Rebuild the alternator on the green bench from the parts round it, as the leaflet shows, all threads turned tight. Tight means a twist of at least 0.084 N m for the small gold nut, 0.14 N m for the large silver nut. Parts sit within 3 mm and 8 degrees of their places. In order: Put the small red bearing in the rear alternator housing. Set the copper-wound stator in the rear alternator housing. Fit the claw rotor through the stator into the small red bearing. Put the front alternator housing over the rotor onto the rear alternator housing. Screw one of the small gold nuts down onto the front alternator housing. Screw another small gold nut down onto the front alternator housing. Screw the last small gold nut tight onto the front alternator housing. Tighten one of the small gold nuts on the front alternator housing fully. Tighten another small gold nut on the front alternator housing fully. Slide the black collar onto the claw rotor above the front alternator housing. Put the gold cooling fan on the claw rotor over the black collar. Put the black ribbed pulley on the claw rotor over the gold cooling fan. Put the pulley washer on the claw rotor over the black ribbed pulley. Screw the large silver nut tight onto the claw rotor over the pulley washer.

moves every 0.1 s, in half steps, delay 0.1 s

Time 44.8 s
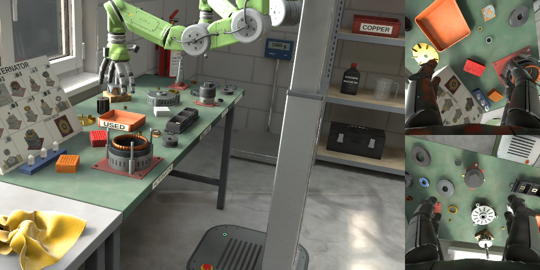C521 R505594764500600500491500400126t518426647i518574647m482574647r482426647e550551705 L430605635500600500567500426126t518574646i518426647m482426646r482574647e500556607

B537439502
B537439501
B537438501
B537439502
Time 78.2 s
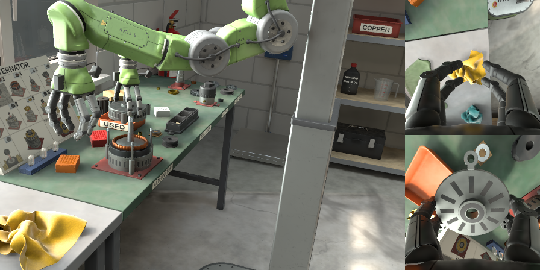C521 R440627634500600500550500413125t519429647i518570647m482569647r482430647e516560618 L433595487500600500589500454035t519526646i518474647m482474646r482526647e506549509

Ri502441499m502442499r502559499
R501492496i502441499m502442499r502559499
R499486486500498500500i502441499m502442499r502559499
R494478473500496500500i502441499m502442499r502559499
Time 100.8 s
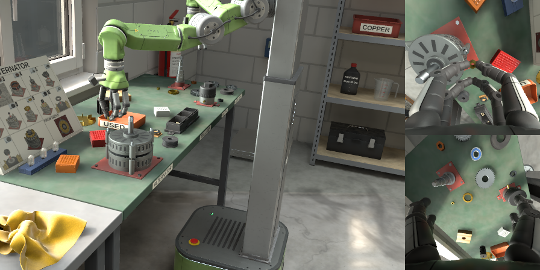C521 R491594797500600500569500427126t519417641i518582642m482583642r482417641e538549739 L437619587500600501427500568008t519512646i518488646m482495645r482505645e506550621

hold
hold
hold
L501502496
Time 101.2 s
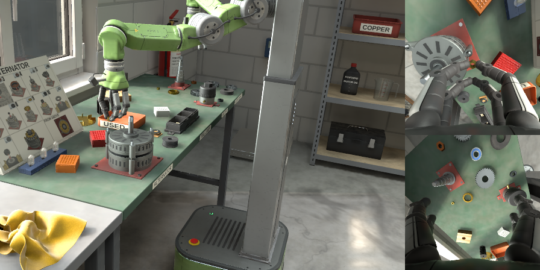C521 R491594797500600500569500427126t519417641i518582642m482583642r482417641e538549739 L437619586500600500427500568008t519512646i518488646m482495645r482505645e506550621

L500504490500500502500
L501508485
L503512485
L502516489
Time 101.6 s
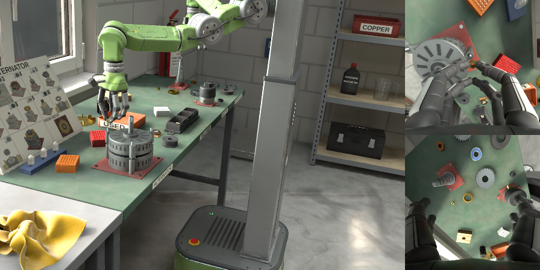C521 R491594797500600500569500427126t519417641i518582642m482583642r482417641e538549739 L437620584500600500427500568008t519512646i518488646m482495645r482505645e505551620

L501518494
L501518496
L502514498
L502508500
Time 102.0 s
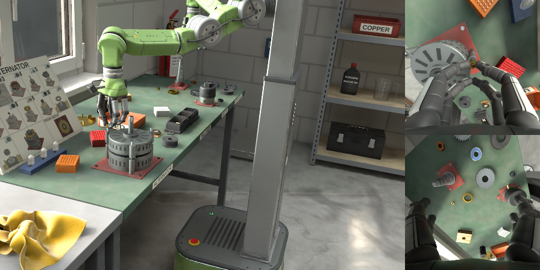C521 R491594797500600500569500427126t519417641i518582642m482583642r482417641e538549739 L437624583500600500427500568008t519512646i518488646m482495645r482505645e504552619

L502504500500504500500
L504502497500528500500
L507500493500558500500
L508500488500584502500
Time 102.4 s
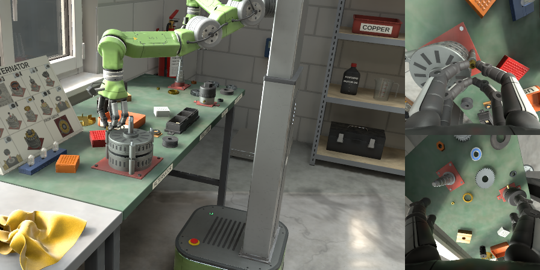C521 R491594797500600500569500427126t519417641i518582642m482583642r482417641e538549739 L438625582500600500438500578008t519511646i518488646m482495645r482505645e505553619

L507500484500602502500
L503500483500610500500
L499500484500614500500
L497500484500614500500
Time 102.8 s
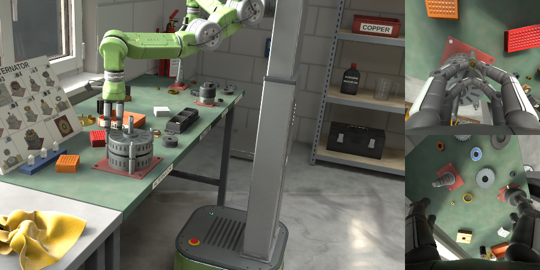C521 R491594797500600500569500427126t519417641i518582642m482583642r482417641e538549739 L439626579500600500510500599008t519511646i518488646m482495645r482505645e504556618

L493500485500612500500
L489500488500612500500
L488500490500614500500
L485500495500614500500
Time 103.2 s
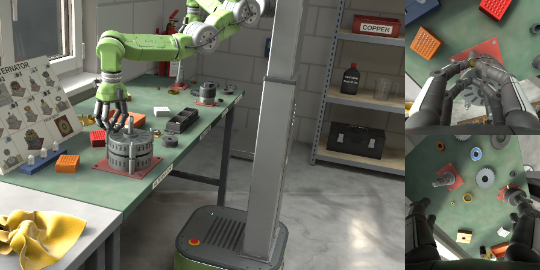C521 R491594797500600500569500427126t519417641i518582642m482583642r482417641e538549739 L437626576500600500582500557008t519512646i518488646m482495645r482505645e501558616

L485500497500612500500
L484500501500612500500
L485500505500612500500
L486500509500614500500
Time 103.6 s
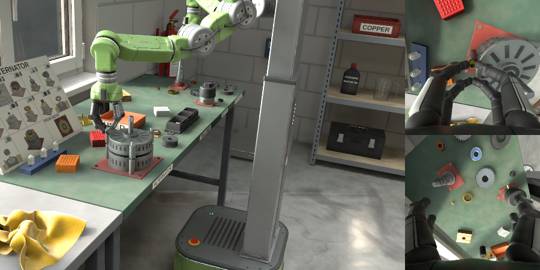C521 R491594797500600500569500427126t519417641i518582642m482583642r482417641e538549739 L433626575501600500597499475008t519512646i518488646m482495645r482505645e498560615

L488500513500614500500
L491500514500612502500
L495500515500612502500
L497500517500612500500
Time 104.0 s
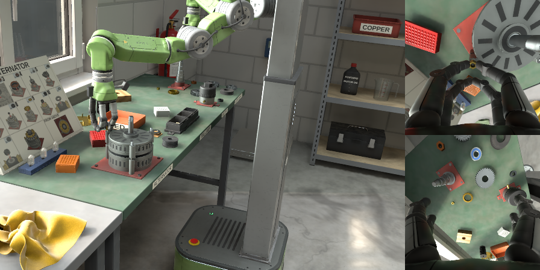C521 R491594797500600500569500427126t519417641i518582642m482583642r482417641e538549739 L430626577500600500544500410008t519512646i518488646m482495645r482505645e498562615

L502500518500612500500
L506500517500614500500
L507500517500612500500
L511500514500612500500
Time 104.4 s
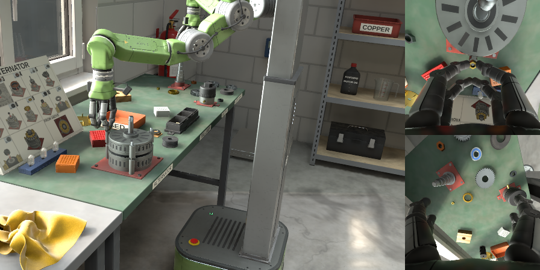C521 R491594797500600500569500427126t519417641i518582642m482583642r482417641e538549739 L430626581500600500461500408008t519512646i518488646m482495645r482505645e499564617

L515500511500610500500
L514500507500594500500
L511500506500572500500
L507500503500540500500
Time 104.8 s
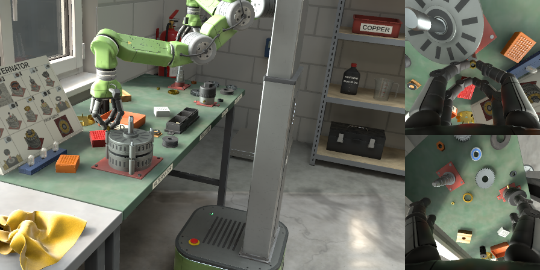C521 R491594797500600500569500427126t519417641i518582642m482583642r482417641e538549739 L432626583500600500408500460008t519512646i518488646m482495645r482505645e502567618

hold
hold
Lt500491496i500513495m500511495r500489495
L502500500500498500500t500497499i500504499m500504499r500496499
